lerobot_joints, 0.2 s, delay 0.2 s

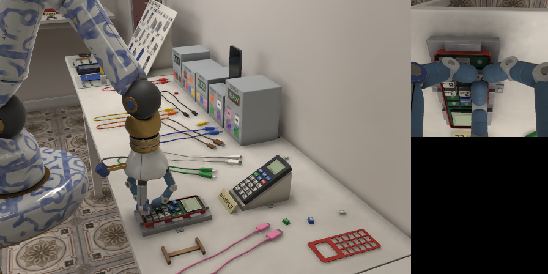R joints 13 18 -28 126 12 39 -112, 337 -224 29, 0 -1 -100, 47 88 -1, 8, tips 0 -12 133, 11 6 132, -11 6 132. Torso joints 457. Base. Camera 188 -949 567, 32 83 -45, 93 -36 0
{"j1.pos": 13.4, "j2.pos": 17.5, "j3.pos": -28.2, "j4.pos": 126.1, "j5.pos": 12.3, "j6.pos": 38.7, "j7.pos": -111.8, "grip.pos": 6, "thumb_x.pos": 0.0, "thumb_y.pos": -11.6, "thumb_z.pos": 132.5, "index_x.pos": 10.6, "index_y.pos": 6.4, "index_z.pos": 132.4, "middle_x.pos": -10.8, "middle_y.pos": 6.0, "middle_z.pos": 132.4, "t1.pos": 457.4, "forward.pos": 0.0, "left.pos": 0.0, "turn_left.pos": 0.0}

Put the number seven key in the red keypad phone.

{"j1.pos": 13.4, "j2.pos": 17.5, "j3.pos": -28.2, "j4.pos": 126.1, "j5.pos": 12.3, "j6.pos": 38.7, "j7.pos": -111.8, "grip.pos": 6, "thumb_x.pos": 0.0, "thumb_y.pos": -12.6, "thumb_z.pos": 132.5, "index_x.pos": 11.6, "index_y.pos": 6.3, "index_z.pos": 132.4, "middle_x.pos": -11.8, "middle_y.pos": 6.0, "middle_z.pos": 132.4, "t1.pos": 457.4, "forward.pos": 0.0, "left.pos": 0.0, "turn_left.pos": 0.0}
